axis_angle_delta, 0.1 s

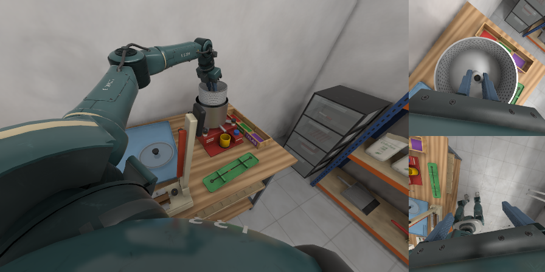R 370 -192 1387, 0 0 -100, 0 -100 0, 110. L 645 450 1119, 37 0 -93, -2 -100 0, 23. Base. Head 39 43. Camera 94 53 1421, 57 47 -68, 63 -77 0

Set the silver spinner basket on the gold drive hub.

right position: 0.0 0.0 0.0
left position: -0.2 0.1 -0.6; rotation: -0.10 -1.00 0.00 0.7; gripper: 0.0
base: 0.0 0.0 0.0
head: 0.1 0.0
